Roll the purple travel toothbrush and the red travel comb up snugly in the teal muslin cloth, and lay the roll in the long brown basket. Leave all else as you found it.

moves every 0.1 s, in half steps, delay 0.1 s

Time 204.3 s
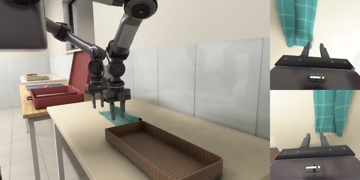C509 R479563454500600501586500551034e503456395 L448563508500600500413500450034e393457542

R507546525 L513528524
R505550521 L513536526
R502538508500502500500 L510534521
R500520500 L505528511
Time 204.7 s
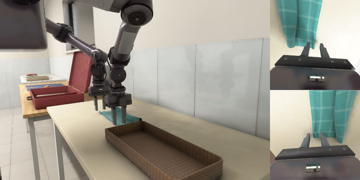C509 R480571459500600500586500550034e500460400 L450568513500600500413500450034e395459542

R499504497500500500488 L502520501500500500488
R499506494500500500500 L501512498
R499506497500500500476 L501506498500500500476
R504506498 L503504499
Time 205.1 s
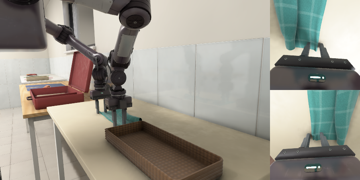C509 R480573459501600500587499550035e499462401 L451573514500600500413500450028e396461541

R506506499499500502466 L502504501499500502490
R504506498 L503504502499500502494
R503506499 L505504503500500500495
R506506499 L507504505500500500495
